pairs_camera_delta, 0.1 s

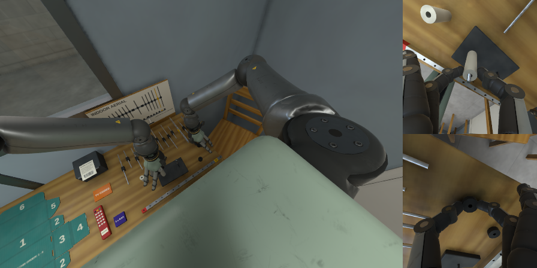R -17 65 837, 13 58 81, 90 26 -34, 19, tips 0 -19 144, 23 78 145, 0 18 145, -23 89 140. L -203 176 662, -2 60 80, 40 -73 56, 16, tips 0 19 145, 23 -87 141, 0 -15 146, -23 -87 141. Base. Camera 760, 0 -54 -84

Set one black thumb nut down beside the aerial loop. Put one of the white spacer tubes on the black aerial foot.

R: position x=+1 y=+2 z=+2 rotation rx=-0.1 ry=+0.2 rz=-0.1 grip=-15 thumb thumb_x=+0 thumb_y=+12 thumb_z=-4 index index_x=+0 index_y=+0 index_z=+0 middle middle_x=+0 middle_y=-23 middle_z=-10 ring ring_x=+0 ring_y=+1 ring_z=+0 | L: position x=+1 y=+8 z=+13 rotation rx=+0.2 ry=+0.0 rz=+0.0 grip=-15 thumb thumb_x=+0 thumb_y=-3 thumb_z=-1 index index_x=+0 index_y=-6 index_z=-4 middle middle_x=+0 middle_y=+6 middle_z=-2 ring ring_x=+0 ring_y=-6 ring_z=-4 | base forward=+0 left=+0 turn_left=+0.0
